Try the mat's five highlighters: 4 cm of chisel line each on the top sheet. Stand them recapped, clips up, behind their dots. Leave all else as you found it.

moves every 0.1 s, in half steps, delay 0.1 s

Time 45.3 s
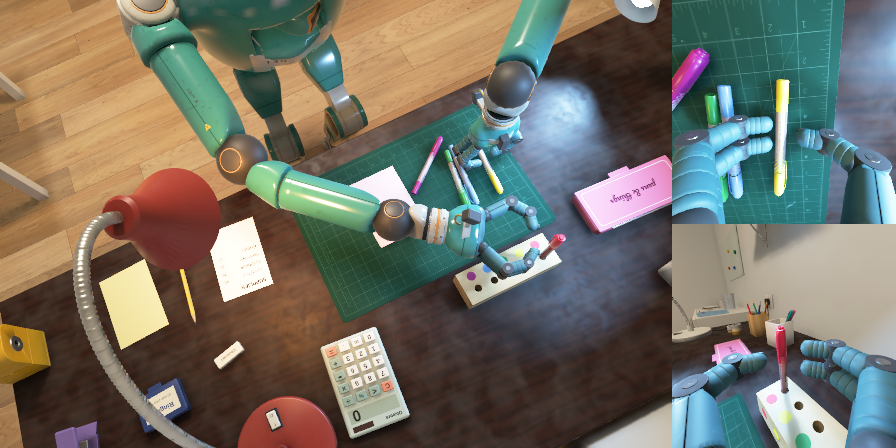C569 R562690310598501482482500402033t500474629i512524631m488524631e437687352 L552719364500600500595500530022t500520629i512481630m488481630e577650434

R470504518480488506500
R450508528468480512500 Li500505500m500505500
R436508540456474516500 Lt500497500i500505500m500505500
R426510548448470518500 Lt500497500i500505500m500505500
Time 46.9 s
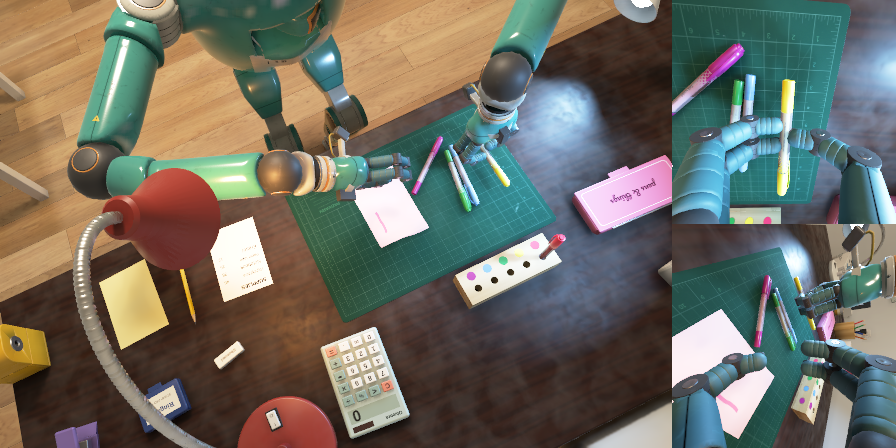C569 R505699347579557520560420492033t500474629i512524631m488524631e384661337 L549710362504600502588495548004t500512628i512491630m488491630e575646430

R466504524476484510500 L460490474512422486500
R484504512 L460492474516420488500
L460492474516422490500
R500500500500500500500e504500500 L460494474516422494500e450500444
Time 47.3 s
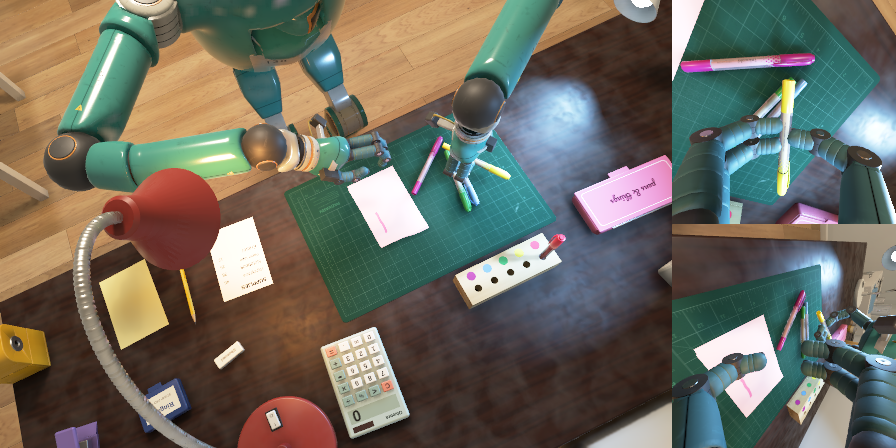C569 R497701353573567517565425515033t500474629i512524631m488524631e380656337 L541708357508598516547482586004t500512628i512491630m488491630e566645416

Re500502500 L460496474518422496500e450502450
L462494474518422498500e454510454
L462496476518424502500e462514464
L462498476516424504500
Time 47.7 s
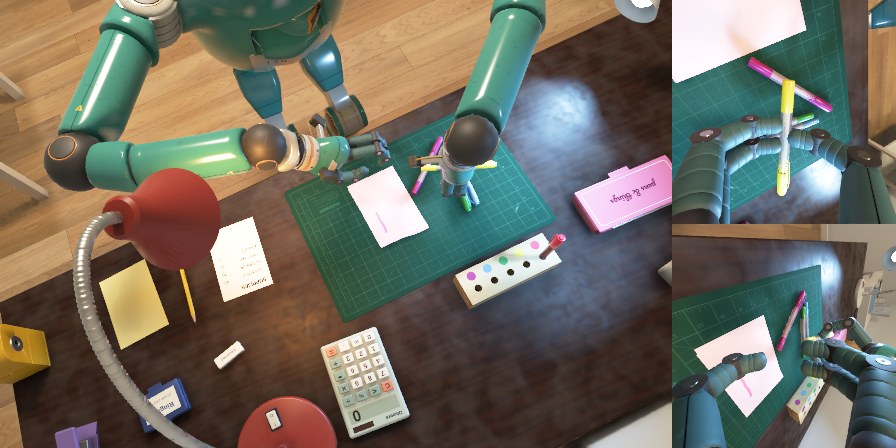C569 R497701353573567517565425515033t500474629i512524631m488524631e380656337 L531706352497595532491468594004t500512628i512491630m488491630e555647404

L464496476516422506500
L464498478516422510500
L462500478514422512500
L464502478510422514500e524512516
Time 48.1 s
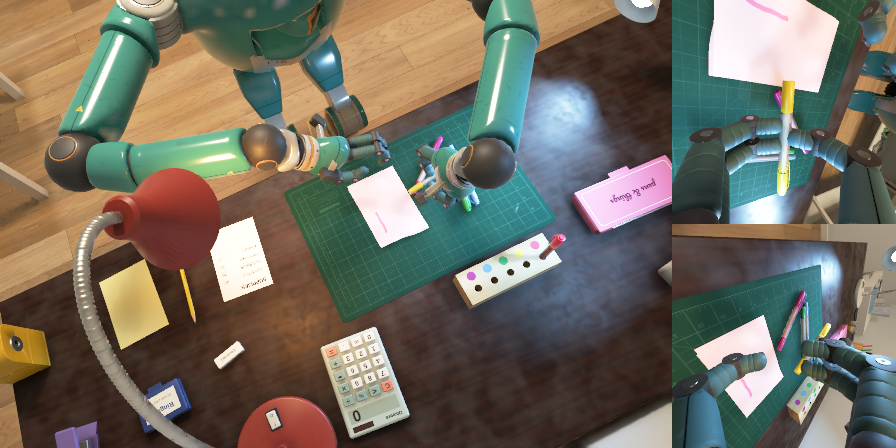C569 R497701353573567517565425515033t500474629i512524631m488524631e380656337 L523706347471589535444455569004t500512628i512491630m488491630e550651400

L464500480508422516500e538508528
L464500482506422518500e550506542
R502502500 L462502482504424518500e552506546
R508506502 L464502484502428518500e550504548
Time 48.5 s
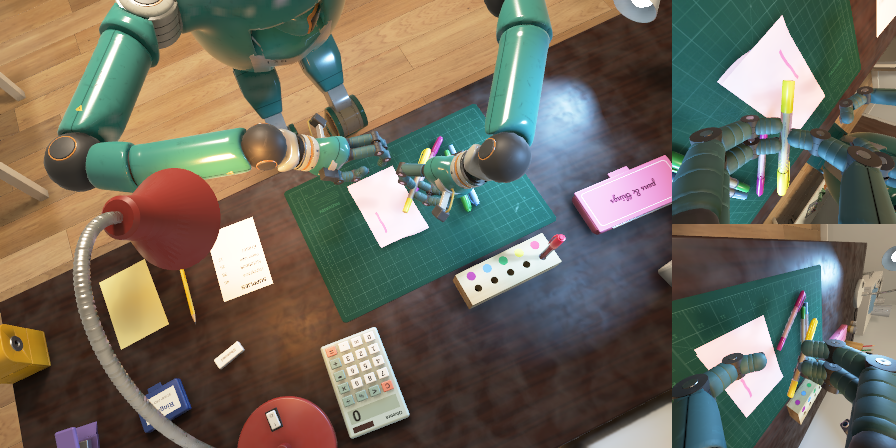C569 R497701353573567517565425515033t500474629i512524631m488524631e380656337 L514706341445582516421443524004t500512628i512491630m488491630e557653406

R514514504 L466500486500434516500
R524524506 L478502490500452512500
R530528508 L486500494498472508500
R526522506 L494500498
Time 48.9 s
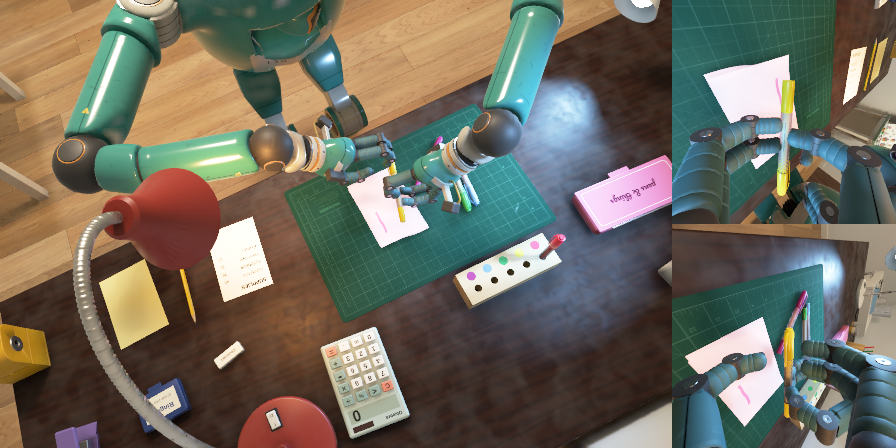C569 R500704354572567517565426515033t500474629i512524631m488524631e383658337 L507706337435575488426434486004t500512628i512491630m488491630e566653415

R518514504
R508508502 L500500500500500500500
hold
hold
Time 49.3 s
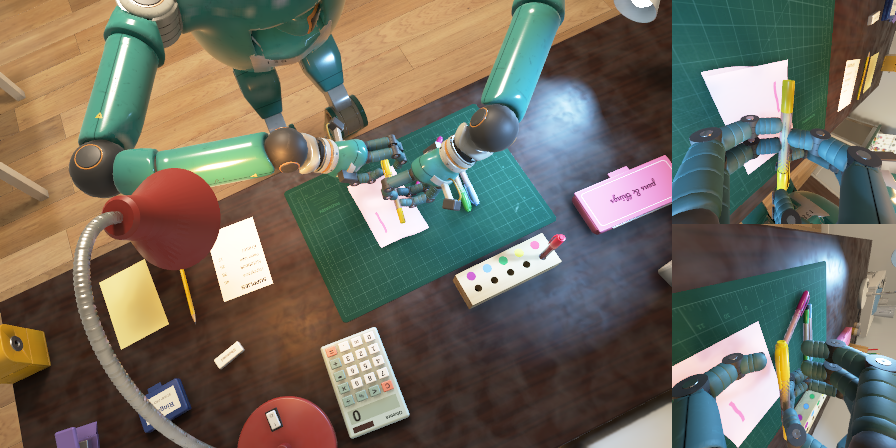C569 R504707355573567517565425515033t500474629i512524631m488524631e388660336 L506706337435574485428433483004t500512628i512491630m488491630e567653416

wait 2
R500500498t500506500i500495500m500495500
hold
R498498498t500505500i500495500m500495500
R498498498t500503500i500495500m500495500
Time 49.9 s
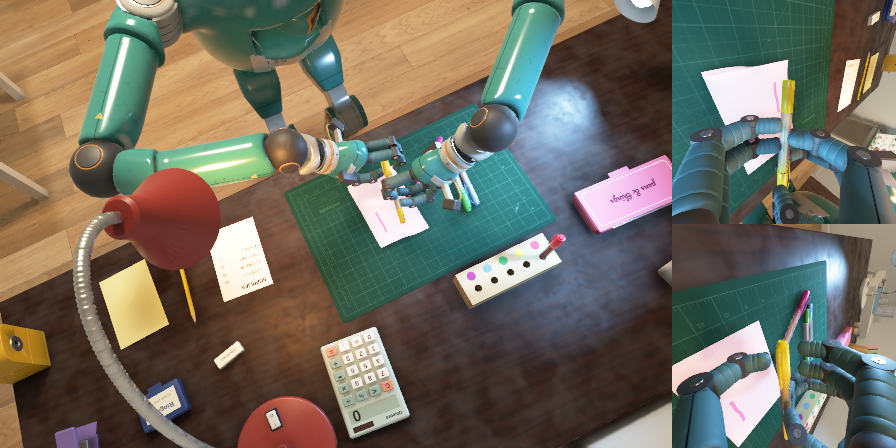C569 R504707354573567517565425515024t500479629i512520631m488520631e388660336 L506706337435574485428433483004t500512628i512491630m488491630e567653416

R498498498i500495500m500495500 Lt500485491i500514492m500515490
R500498498t500502500i500495500m500495500
Rt500503500i500495500m500495500
Rt500504500i500495500m500495500
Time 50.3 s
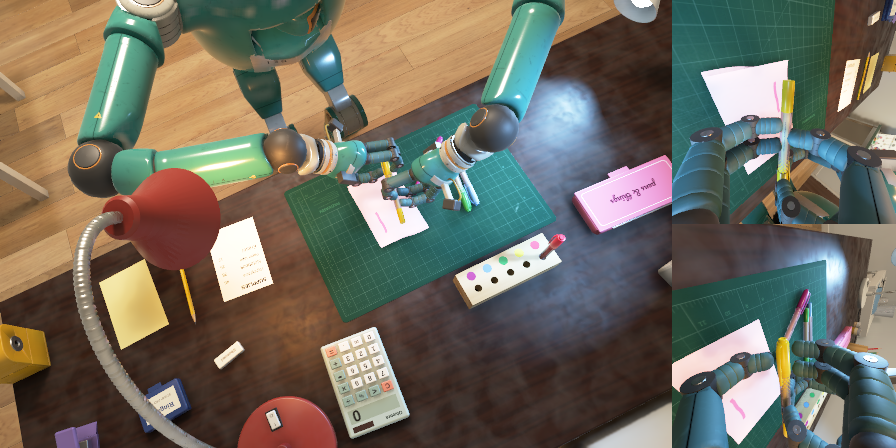C569 R504707354573567517565425515016t500482629i512515631m488515631e387660336 L506706337435574485428433483004t500512628i512491630m488491630e567653416

Rt500504500i500495500m500495500
Rt500504500i500495500m500495500
Rt500500499i500499499m500499499
Rt500506495i500495496m500495496
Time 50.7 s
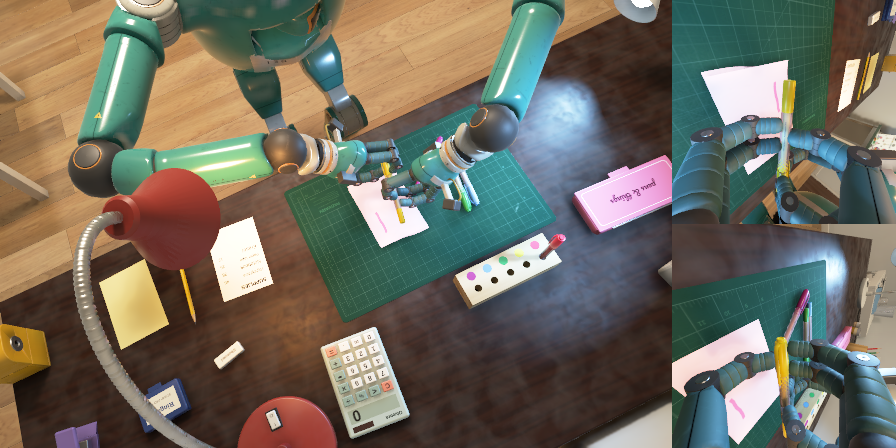C569 R504707354573567517565425515009t500485630i512511631m488511632e387660336 L506706337435574485428433483004t500512628i512491630m488491630e567653416

Rt500513491i500490493m500490493
Rt500517489i500487492m500486492 L500500498
Rt500515490 L502500492
Rt500516490i500486492m500486492 L504500486
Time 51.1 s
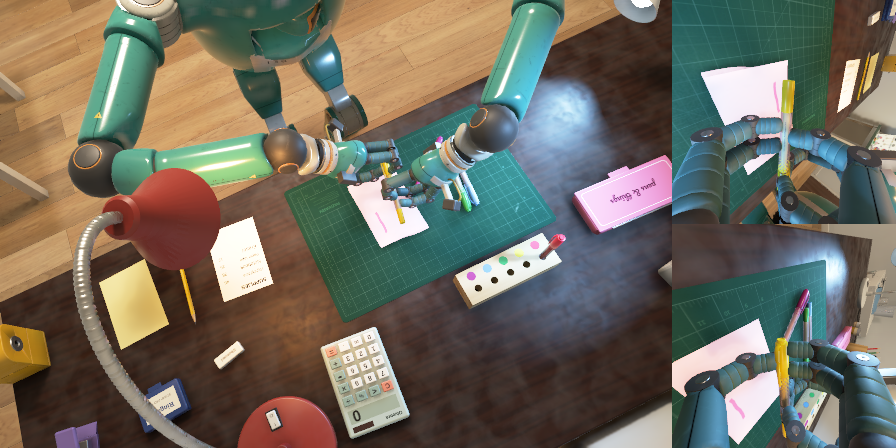C569 R504707354573567517565425515006t500487628i512510629m488510630e387660336 L506706337435574485428433483004t500512628i512491630m488491630e567653416

L508500474
R500502506500498500500 L510500464
R498502500i500486493 L506502462
R498504498 L506502460494500500500
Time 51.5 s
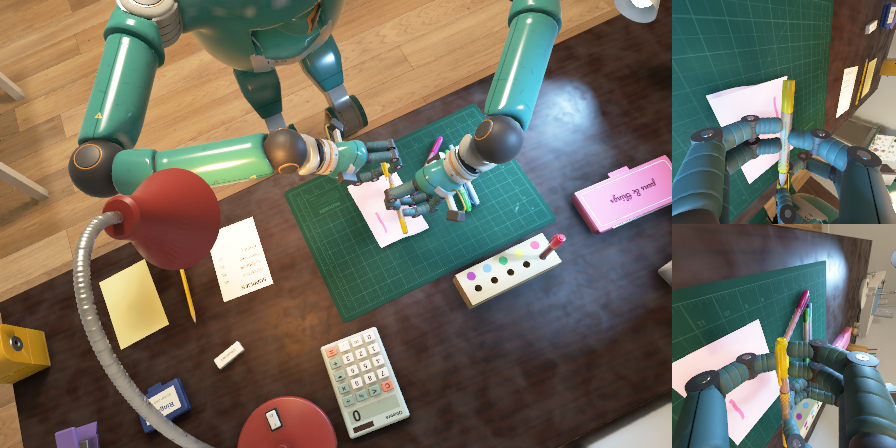C569 R504707354573567517565425516006t500487628i512509630m488510630e388660336 L507706331435574485428433483004t500512628i512491630m488491630e564655413

R496508498 L500500466482504498500
R496514498 L492500476468508498500
R492520498 L484500484458510498500e518508518
R492522498 L482502488454512498500e522508526
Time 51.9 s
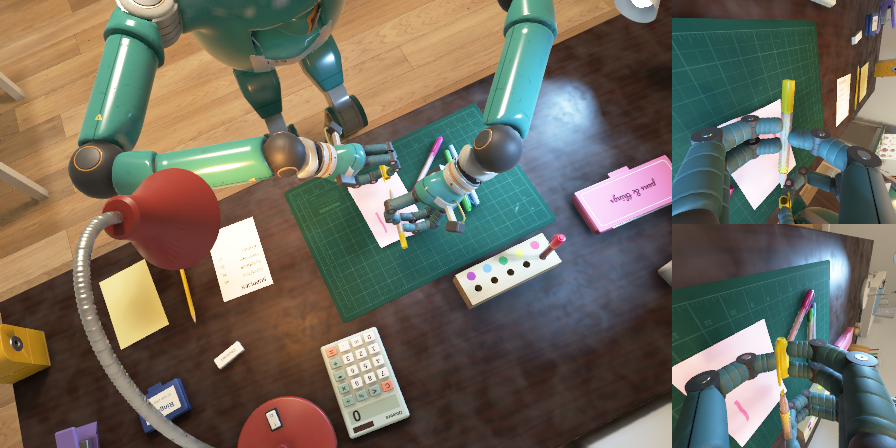C569 R503709354573567517565425516006t500487628i512509630m488510630e387661336 L507706325435572477427432495004t500512628i512491630m488491630e562657410

R492522498 L480502492452512496500e522518524
R494520498 L480502494452512496500e522528528
R496514498 L480506498454512498500e520532528
R500510498 L484506500460510500500
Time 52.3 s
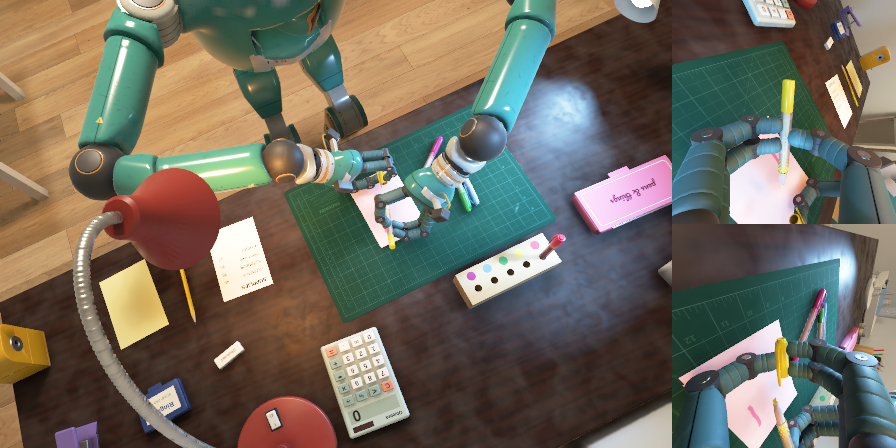C569 R501714353573567517565425516006t500487628i512509630m488510630e385664336 L502706322434561457426440528004t500512628i512491630m488491630e567661415

R500508500 L488510502472506500500
R500506500t500516490i500485491m500485492 L494510500484504500500
L498510500
R500506500 L500506500
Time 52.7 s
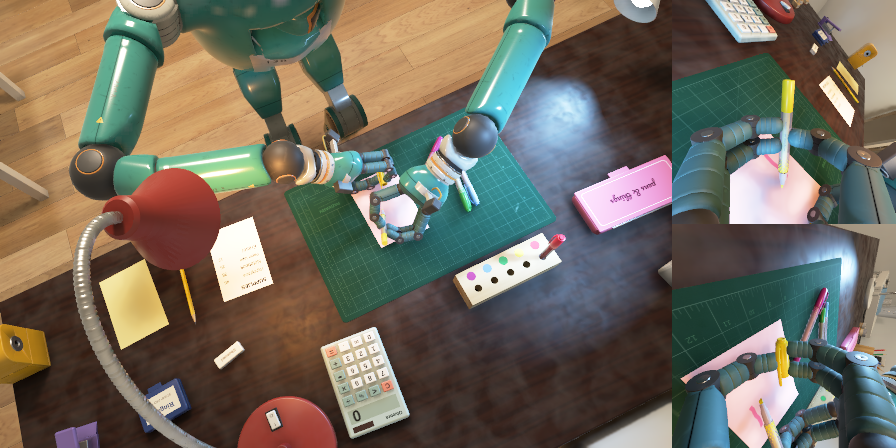C569 R501714353573567517565425516005t500488628i512510631m488510631e385664337 L500708322432553450427447542004t500512629i512491630m488491630e569667419

L500504500
hold
hold
Lm500514491
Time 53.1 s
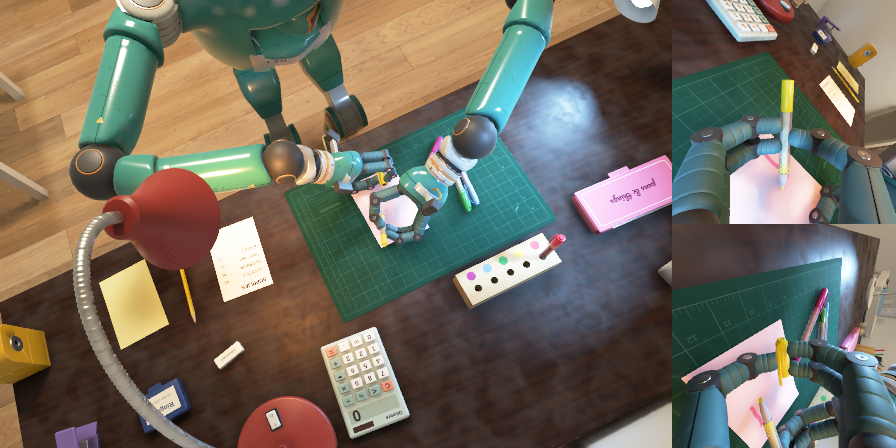C569 R501714353572567517565426516005t500488628i512510631m488510631e385664337 L500708322432553450427446542004t500512629i512491630m488491629e569667419

hold
L502502496
L504502492
R500504500 L506502486
L508502482
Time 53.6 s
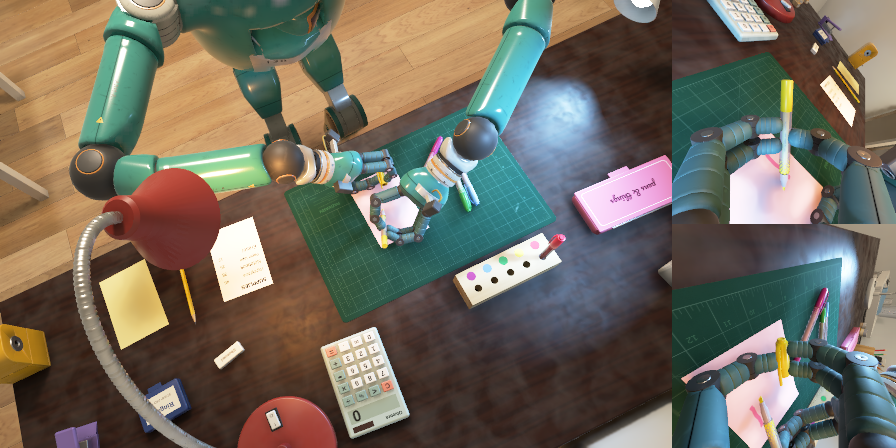C569 R501714353572567517565426516005t500488628i512510631m488510631e385664337 L500709321432553450427446542004t500512629i512491630m488492629e569668419

L508500480
L510500480
L510502480
L510502480
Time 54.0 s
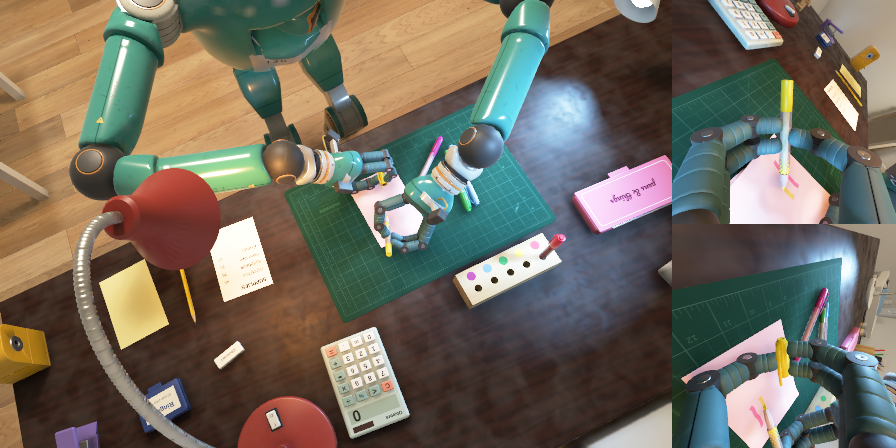C569 R501714353572567517565426516005t500488628i512510631m488510631e385664337 L502709317432553450427446542004t500512629i512491630m488492629e567669416

L510500478i500514490m500513492
L508500480
L508500482
L506500486
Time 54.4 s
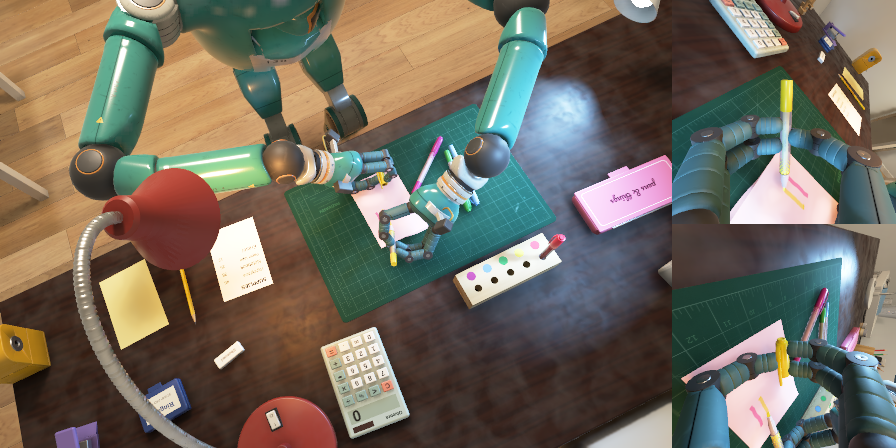C569 R501714353572567517565426516005t500488628i512510631m488510631e385664337 L504709313432553450427446542004t500512629i512491630m488492629e564671414

R500502500 L504494494500498500500
R500500500 L502490500506498500500
R502490500 L504488508516496500500
R504480500 L504488518528492502500
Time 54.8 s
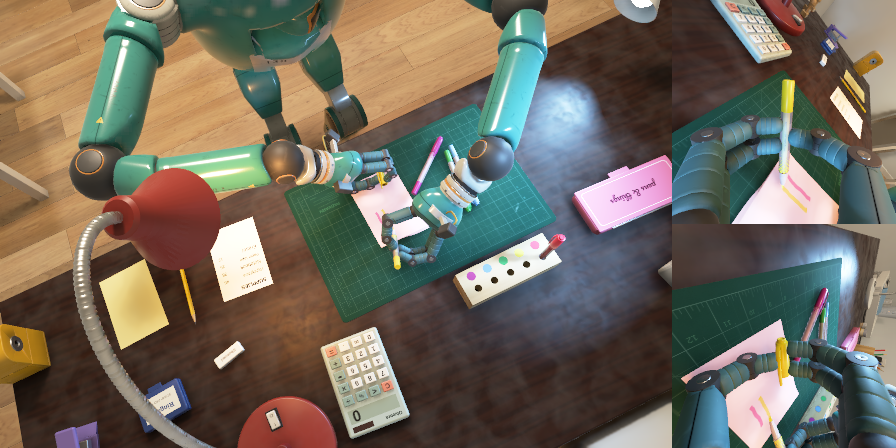C569 R501714353572567517565426516005t500488628i512510631m488510631e385664337 L505708311432554450427445541004t500512629i512491630m488491630e563670412

R508472502 L506490526540490502500e498454492
R510470504 L506494530546488502500
R508476504e508480498 L510496532546488502500
R506484504e510484500 L510498534546488502500
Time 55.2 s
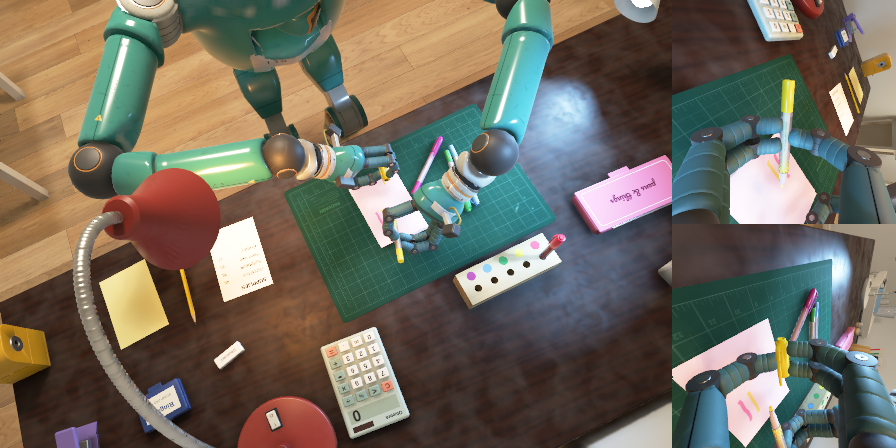C569 R503709354573567517565425516005t500488628i512510631m488510631e386662336 L506706317434565462426436519004t500512629i512491630m488491630e563661411

R504492502 L508498538546488502500
R502498500 L504498538542490502500
L502502536532494502500
L498498528518496502500
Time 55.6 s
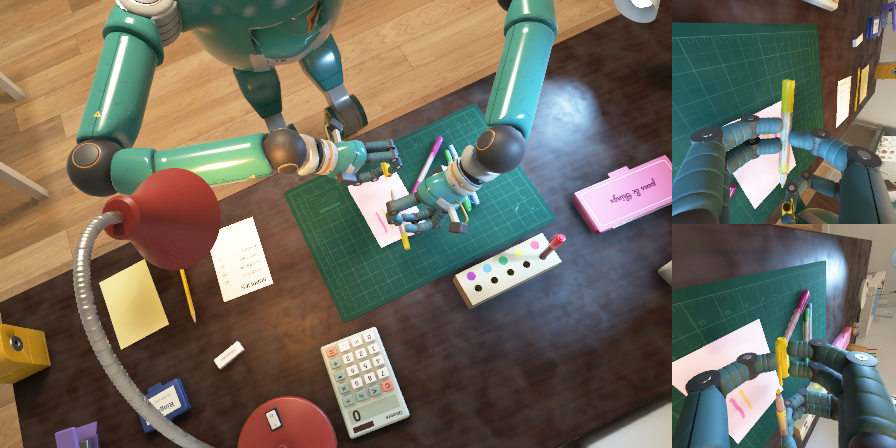C569 R504707354573567517565425516005t500488628i512510631m488510631e387660336 L508706325435573480427433490004t500512629i512491630m488491630e562656410

L498500520
L498500512502500500500
L498502506
L500500502
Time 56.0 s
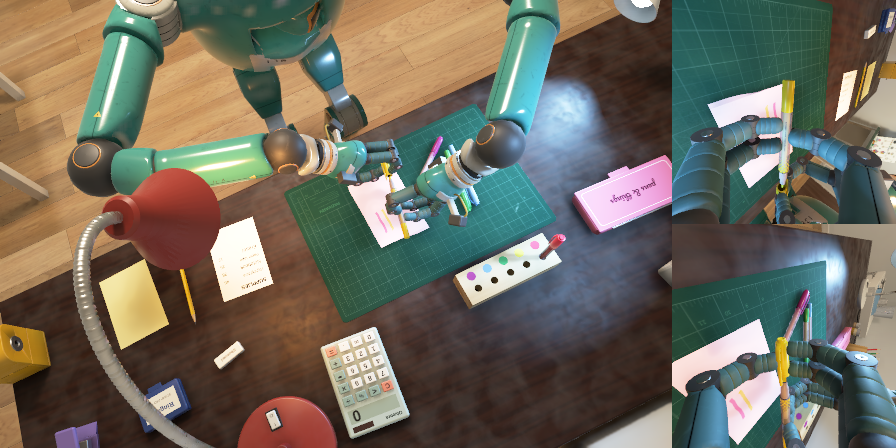C569 R504707354573567517565425516005t500488628i512510631m488510631e387660336 L508706330435574484428433483004t500512629i512491630m488491630e563655411

hold
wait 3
L500500502
L498502506500502500500
L498502512
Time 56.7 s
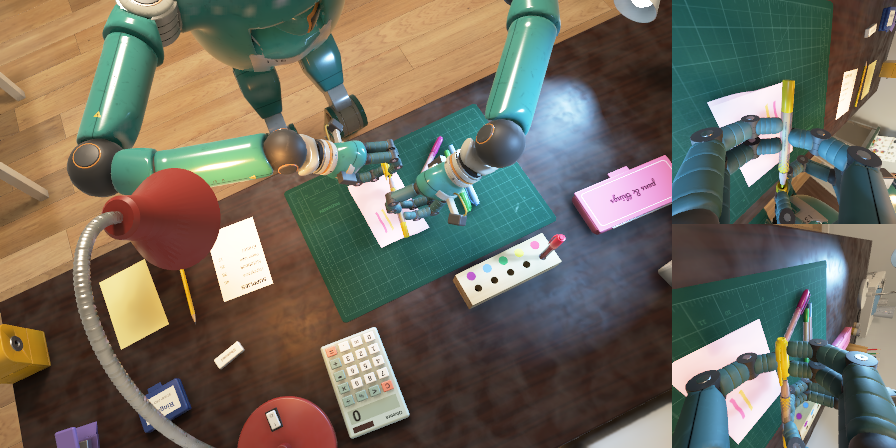C569 R504707354573567517565425516005t500488628i512510631m488510631e387660336 L508706330435574485428433483004t500512629i512491630m488491630e563655411

L498500514
L498498512
L496500508
hold
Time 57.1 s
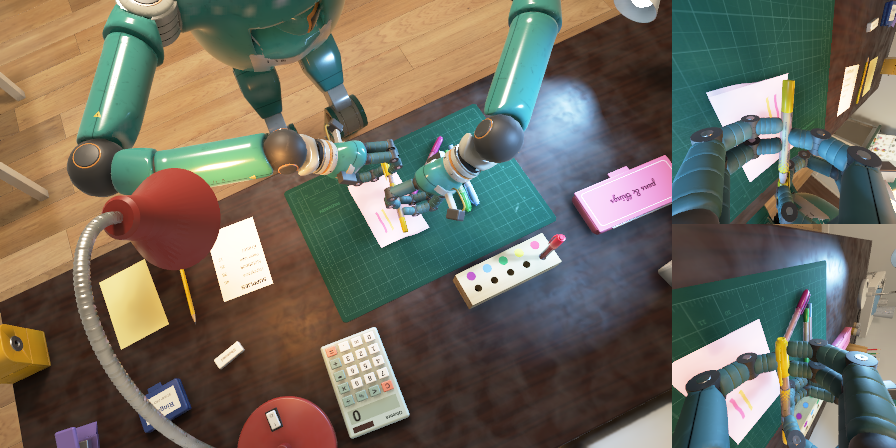C569 R504707354573567517565425516005t500488628i512510631m488510631e387660336 L507706333435574485427433484004t500512629i512491630m488491630e565655413

hold
hold
L498500510
L496500520
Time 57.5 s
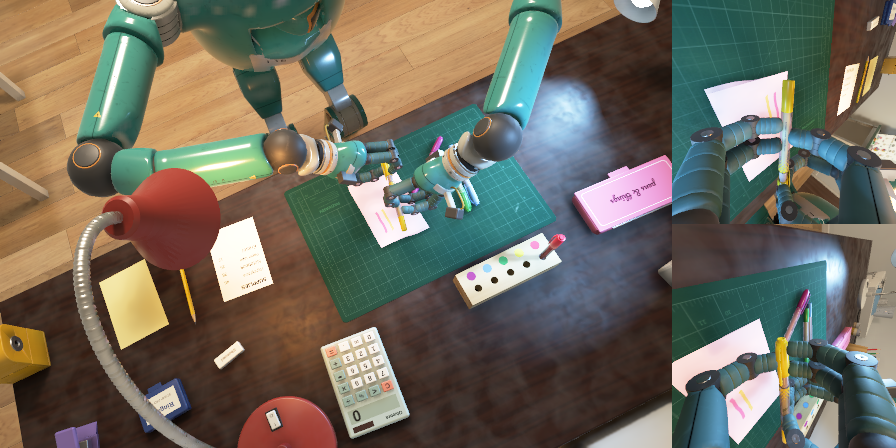C569 R504707354573567517565425516005t500488628i512510631m488510631e387660336 L507706334435574485428433484004t500512629i512491630m488491630e565655413

L496498524
L494498524
L494500524
L492502526
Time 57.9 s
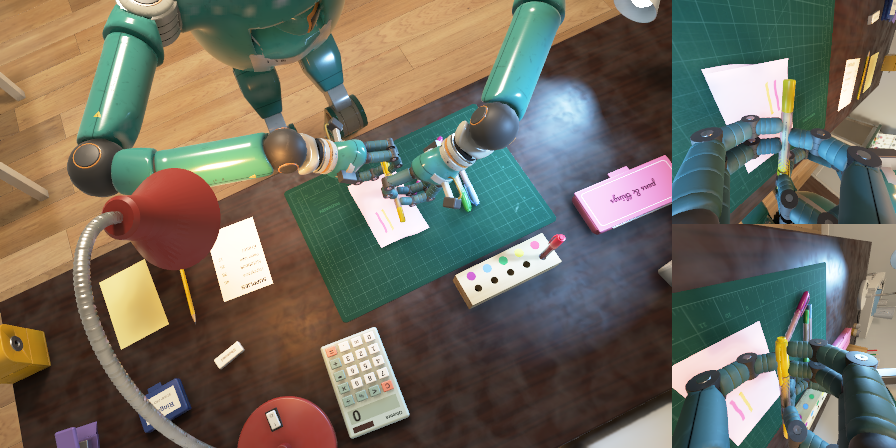C569 R504707355572567518565425516005t500488628i512510631m488510631e387660336 L506706338435574484428433484004t500512629i512491630m488491630e568654417

L492502522
L494502514
L496504502e498496498
L496504494e492498488
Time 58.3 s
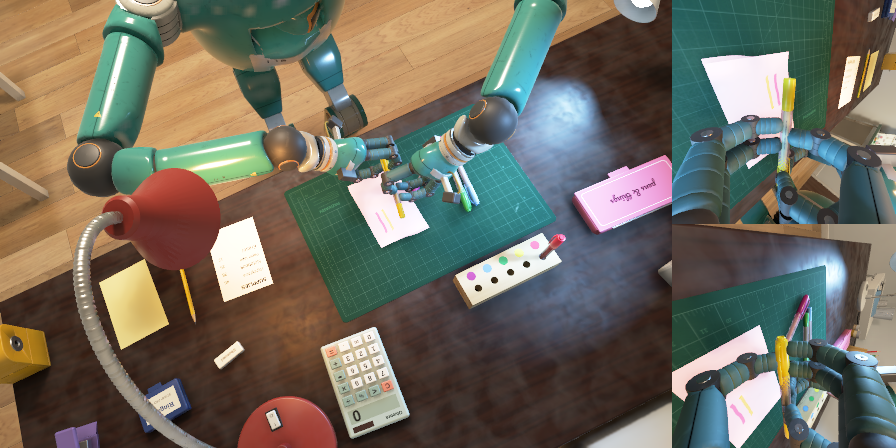C569 R504707356572567518565425516005t500488628i512510631m488510631e388660336 L506705340435574484428433484004t500512629i512491630m488491630e569653419

L500502486e490502486
L502500484e490504486
L502502490e494500492
hold
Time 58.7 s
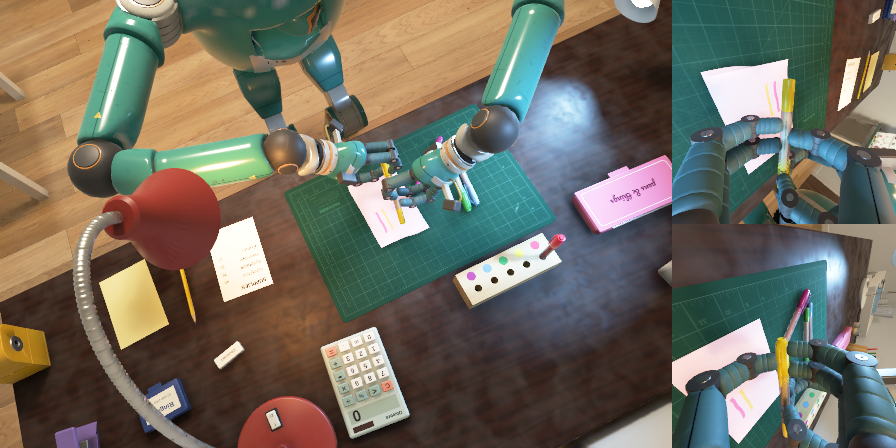C569 R504707354573567517565425516005t500487628i512510631m488510631e387660336 L506706337435574485428433484004t500512629i512491630m488491630e567654416

hold
L500500498
Lt500488493i500511494m500510494
Rt500513492i500487493m500487493 Lt500496498i500504498m500504498
Rt500511494i500489494m500489494 Lt500501500i500499500m500499500
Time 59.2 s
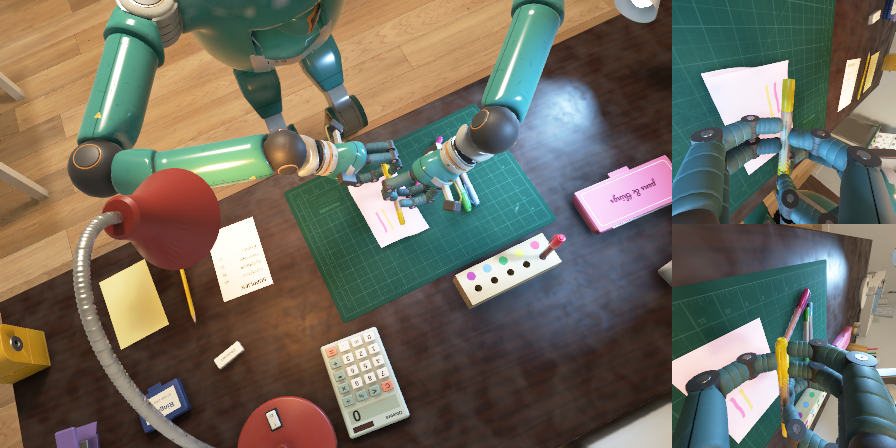C569 R504707354573567517565425516005t500487628i512510631m488510631e387660336 L506706337435574485428433484004t500512629i512491630m488491630e567653416

Rt500510495i500490495m500490495 Lt500502500i500498500m500498500
Rt500510495m500491495 Lt500503500i500497500m500497500
Rt500509495i500491495 Lt500504500i500496500m500496500
Lt500507500i500492500m500492500
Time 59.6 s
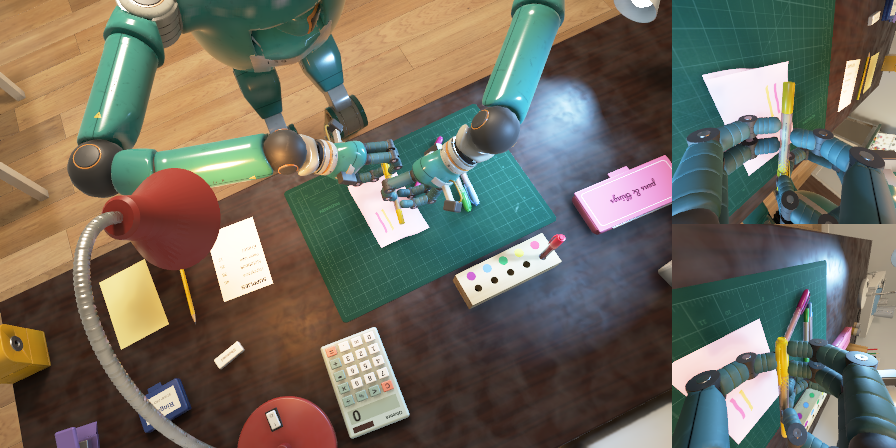C569 R504707354573567517565425516006t500487629i512510631m488510631e387660336 L506706336435574485428433484010t500515629i512489630m488488630e567653416

Rm500492496 Lt500504500
Rt500508495i500492495
hold
hold
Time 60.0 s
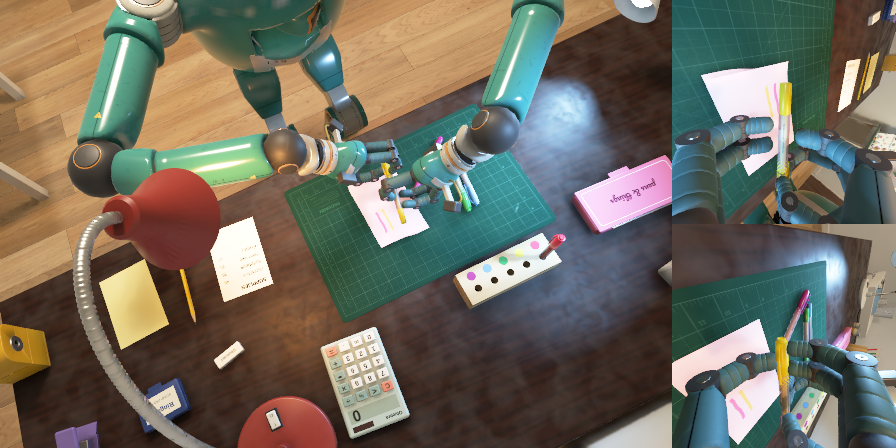C569 R504707354573567517565425516006t500487629i512510631m488510632e387660336 L506706336435574485428433484021t500520629i512482630m488481630e567653416

Ri500492496
hold
L502498500
L508492502
L522476504
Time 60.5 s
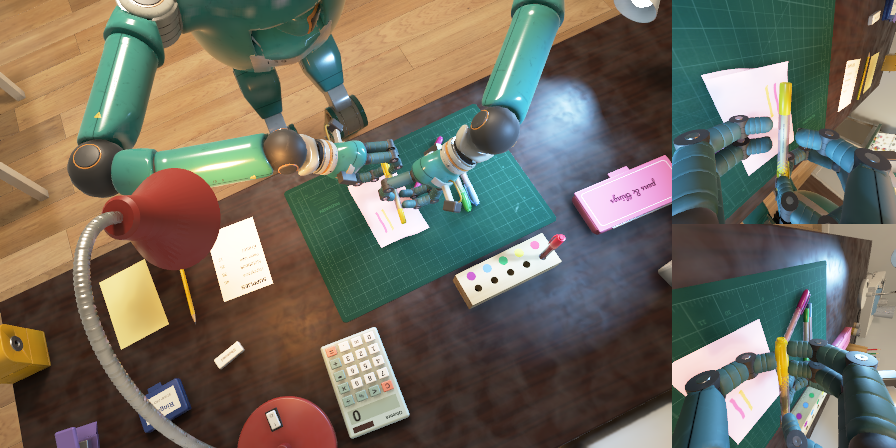C569 R504707354573567517565425516006t500486629i512510631m488510632e387660336 L506706336435574485428433484022t500520629i512481630m488481630e567653416

L536462510500500496500
L554460522502500486500
R500498498 L564466534504504478500
R502496492504502500500 L558482534506520472500
